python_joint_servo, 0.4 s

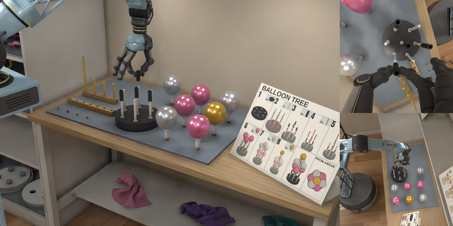R joints 23 51 38 95 -36 51 -130, 755 45 219, -7 3 -100, -94 34 7, 9, tips 0 -18 175, 30 96 176, 0 15 177, -30 95 176. Torso joints 610. Camera -535 -1323 910, 67 61 -43, 68 -74 0
arm.servo_j([0.401, 0.894, 0.667, 1.655, -0.626, 0.888, -2.274])
arm.gripper.move(0.009)
arm.move_thumb(0.000, -0.018, 0.175)
arm.move_index(0.030, 0.096, 0.176)
arm.move_middle(0.000, 0.015, 0.177)
arm.move_ring(-0.030, 0.095, 0.176)
torso.move(0.610)

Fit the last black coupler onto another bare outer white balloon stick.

arm.servo_j([0.382, 0.928, 0.641, 1.657, -0.651, 0.846, -2.254])
arm.gripper.move(0.000)
arm.move_thumb(0.000, 0.002, 0.166)
arm.move_middle(0.000, -0.016, 0.161)
arm.move_ring(-0.030, 0.094, 0.176)
